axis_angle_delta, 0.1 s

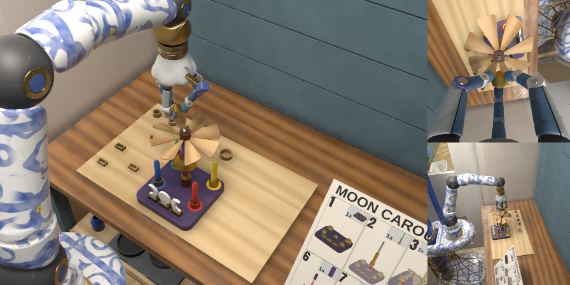R 488 39 272, 2 0 -100, -73 68 -1, 21, tips 0 -18 146, 16 9 146, -17 10 146. Camera -69 -437 921, 58 39 -72, 58 -81 3

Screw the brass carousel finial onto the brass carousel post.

position: -0.6 -2.2 -0.3; rotation: -0.32 0.58 0.75 2.0; gripper: 0.7; thumb: 0.0 1.1 -0.5; index: -1.2 -0.7 -0.6; middle: 1.3 -0.9 -0.7
